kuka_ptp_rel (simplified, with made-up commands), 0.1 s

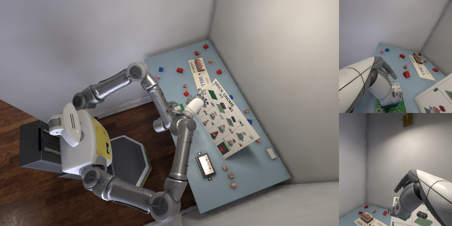R joints 101 60 -75 97 -128 24 -85, 708 22 1113, 33 75 -57, 82 6 56, 27, tips 14 21 135, 16 81 136, 7 47 80, -11 44 71. L joints 112 26 -110 97 -107 100 27, 635 95 850, 78 10 -62, 15 -99 2, 24, tips 14 -24 134, 17 -81 136, 7 -47 71, -11 -45 64. Torso joints 525. Base. Camera 463 -411 1959, 8 40 -91, 95 -32 -5

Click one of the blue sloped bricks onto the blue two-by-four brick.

R: PTP_REL {A1 0.04, A2 0.00, A3 -0.04, A4 -0.04, A5 0.07, A6 -0.03, A7 -0.04}
R: GRIP(26.5)
L: PTP_REL {A1 1.33, A2 1.39, A3 -2.27, A4 0.51, A5 2.25, A6 -0.99, A7 0.69}
L: GRIP(27.0)
L: SET_middle({middle_x 0.0, middle_y -0.3, middle_z 1.6})
L: SET_ring({ring_x 0.0, ring_y 0.8, ring_z 2.1})
